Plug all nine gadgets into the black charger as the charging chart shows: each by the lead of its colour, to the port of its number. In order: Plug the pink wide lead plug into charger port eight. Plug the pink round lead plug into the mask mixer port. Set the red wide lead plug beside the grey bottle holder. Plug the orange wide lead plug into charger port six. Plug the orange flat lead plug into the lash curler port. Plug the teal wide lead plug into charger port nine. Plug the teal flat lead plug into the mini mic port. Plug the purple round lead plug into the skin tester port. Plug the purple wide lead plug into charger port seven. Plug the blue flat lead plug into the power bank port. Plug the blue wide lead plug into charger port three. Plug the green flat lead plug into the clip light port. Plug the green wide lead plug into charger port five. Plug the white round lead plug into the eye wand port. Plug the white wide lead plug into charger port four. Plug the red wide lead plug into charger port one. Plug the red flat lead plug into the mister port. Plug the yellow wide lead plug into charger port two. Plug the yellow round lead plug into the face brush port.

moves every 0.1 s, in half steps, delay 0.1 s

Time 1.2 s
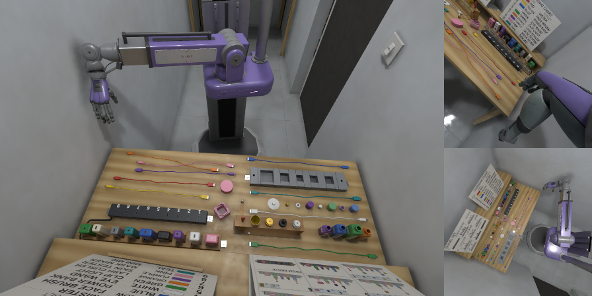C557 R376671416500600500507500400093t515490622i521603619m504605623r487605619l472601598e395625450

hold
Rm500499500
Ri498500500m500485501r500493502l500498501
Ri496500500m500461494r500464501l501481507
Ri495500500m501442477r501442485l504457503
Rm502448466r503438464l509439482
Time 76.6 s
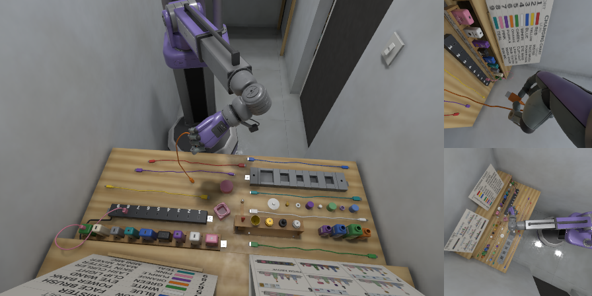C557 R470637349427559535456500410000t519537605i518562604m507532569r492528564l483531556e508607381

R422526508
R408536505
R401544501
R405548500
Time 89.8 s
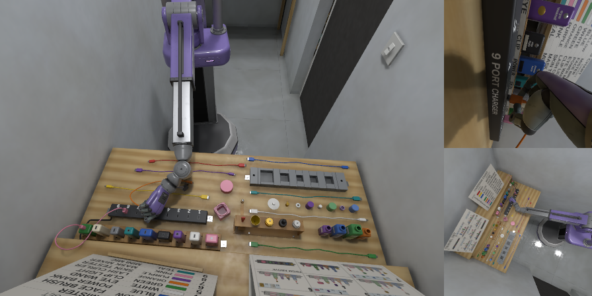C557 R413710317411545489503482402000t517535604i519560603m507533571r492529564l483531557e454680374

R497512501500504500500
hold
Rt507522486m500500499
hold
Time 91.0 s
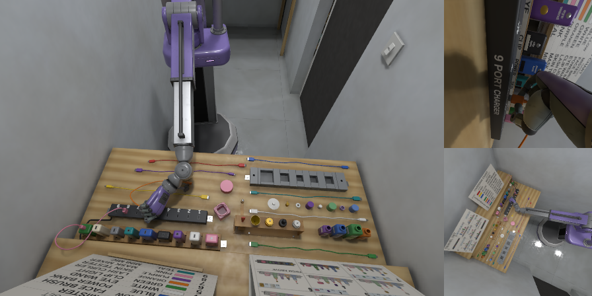C557 R413711317411545490501482402000t515536603i519560604m507533570r492529564l483531556e455681373

hold
R498508499503506497500
R498510499508510496500
hold
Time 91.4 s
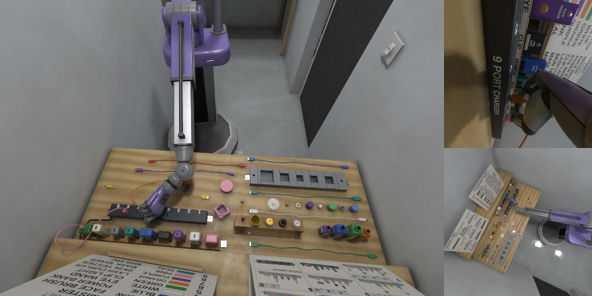C557 R413711317411546492500483402000t515536603i519560604m507533570r492529564l483531556e455681372

R498508499503502499500
hold
hold
R498510499500506500500
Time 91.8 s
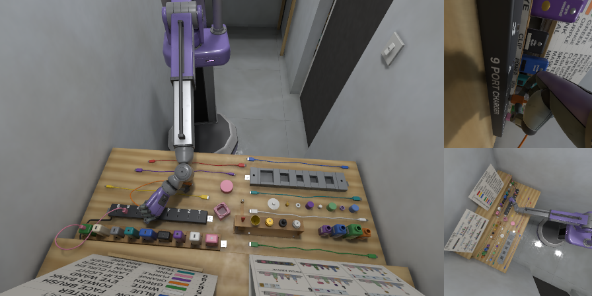C557 R413711317412547496496485401000t515536603i519560604m507533570r492529564l483531556e455680371

R498510499500514500500t508522485i505480486
R500508500
hold
R499508502502490501500
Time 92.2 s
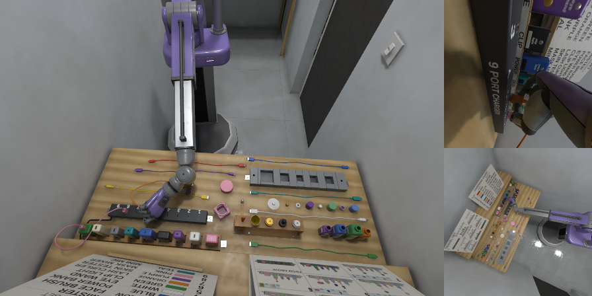C557 R413712317412547501490485402000t516535603i519560604m507533570r492529564l483531556e457680368

R500508500502480501500
R500508500500490500500
R500508500500506500500
R501508498500508500500
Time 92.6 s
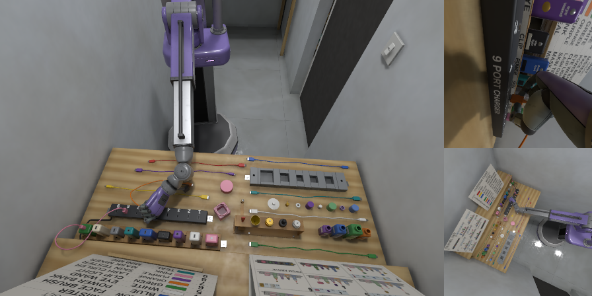C557 R413712317412547496497485401000t517535603i519560604m507533570r492529564l483531556e455680371

hold
hold
R500508500
R500510500502502501500
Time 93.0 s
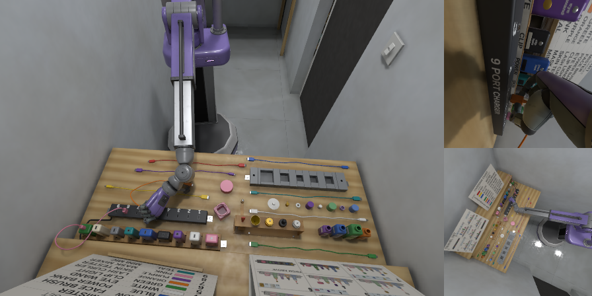C557 R413712317412547498495486401000t517535604i519560604m507533570r492529564l483531556e456680370

R500512500
R500514500504502499500
hold
R501510498
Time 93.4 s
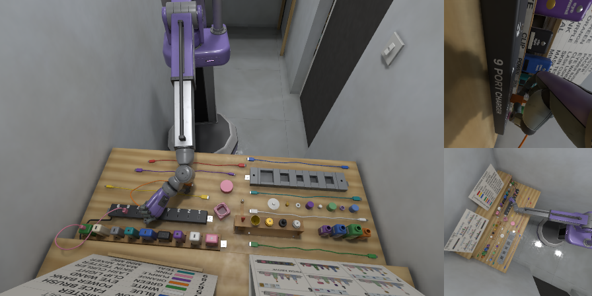C557 R413713317412547500493488401000t517535604i519560604m507533570r492529564l483531556e456680369

hold
R500510500502500501500
hold
hold
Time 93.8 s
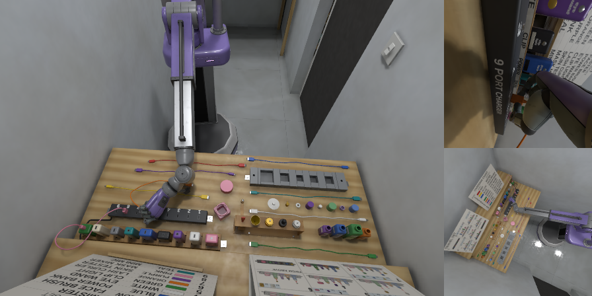C557 R413713317412547500493488401000t517535603i519560604m507533570r492529564l483531556e456680369

R500504500
R499498502
R499496502
R499494502t505518489i504484490
Rt501507497i501494497r500500499
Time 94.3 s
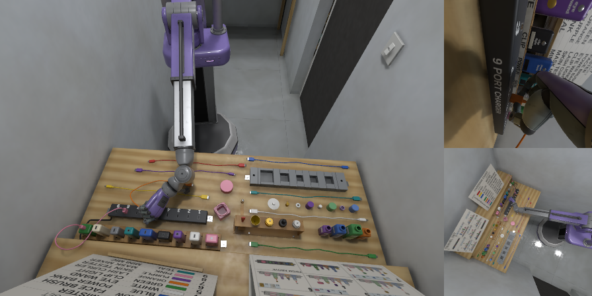C557 R412712317412547501493489401000t518535604i519560604m507533570r492529564l483531556e456680369

Rt499500500i500501500r500501500l499500500
Rt499499500r499500500l499500500
Rr499500500l501500500
Rt500499500i500500499r500499500l501500500
